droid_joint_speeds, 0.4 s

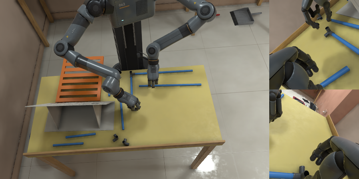R joints 29 61 -43 109 66 -49 -3, 571 -188 853, 0 2 -100, 68 73 1, 34, tips 16 21 124, 26 72 125, 6 73 125, -13 40 67. L joints 78 45 -110 123 19 -61 106, 452 -22 832, 0 0 -100, -94 33 0, 29, tips 17 -24 124, 26 -70 125, 6 -70 125, -13 -40 67. Torso joints 654. Base. Camera 1158 -302 2051, -49 12 -86, 33 94 -6

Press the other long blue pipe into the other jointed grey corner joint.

[-0.07, -0.06, -0.06, -0.09, -0.06, 0.10, -0.06, 0.64, 0.000, 0.000, 0.000, 0.000, 0.000, 0.000, 0.000, 0.000, 0.000, 0.000, 0.000, 0.000, -0.09, -0.08, -0.08, -0.13, -0.14, 0.07, 0.04, 0.70, 0.000, 0.000, 0.000, 0.000, 0.000, 0.000, 0.000, 0.000, 0.000, 0.000, 0.000, 0.000, -0.003, 0.000, 0.000, 0.000]
